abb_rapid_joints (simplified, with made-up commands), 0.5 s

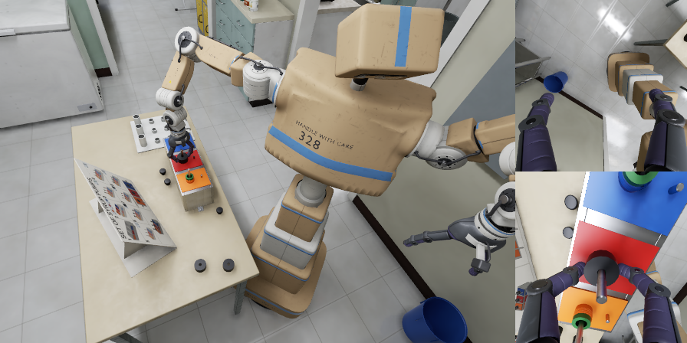R joints 80 107 -126 108 -45 -10 -70, 96 -569 162, 0 0 -100, -91 41 0, 38, tips 0 -27 145, 0 28 146. L joints -9 146 26 125 -55 47 -110, 287 331 517, 0 0 -100, 0 -100 0, 126, tips 0 74 146, 0 -74 147. Torso joints 662. Base. Camera 719 -4 1093, -60 -20 -78, -43 90 10
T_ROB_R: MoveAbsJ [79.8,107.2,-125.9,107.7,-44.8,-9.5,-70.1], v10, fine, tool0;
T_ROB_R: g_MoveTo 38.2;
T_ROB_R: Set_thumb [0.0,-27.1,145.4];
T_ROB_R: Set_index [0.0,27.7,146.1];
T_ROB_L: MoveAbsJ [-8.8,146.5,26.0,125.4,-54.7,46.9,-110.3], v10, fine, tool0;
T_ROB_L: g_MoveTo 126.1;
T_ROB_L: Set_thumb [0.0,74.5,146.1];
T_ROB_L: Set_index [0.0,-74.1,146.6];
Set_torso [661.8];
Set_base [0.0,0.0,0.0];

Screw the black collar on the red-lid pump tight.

T_ROB_R: MoveAbsJ [88.7,109.2,-130.6,107.1,-49.0,-10.7,-13.6], v80, fine, tool0;
T_ROB_R: g_MoveTo 23.5;
T_ROB_R: Set_thumb [0.0,-0.9,134.8];
T_ROB_R: Set_index [0.0,-10.1,129.4];
T_ROB_L: MoveAbsJ [-8.8,146.5,26.0,125.3,-54.7,46.9,-110.3], v10, fine, tool0;
T_ROB_L: Set_thumb [0.0,74.5,146.0];
Set_base [0.0,0.2,0.0];
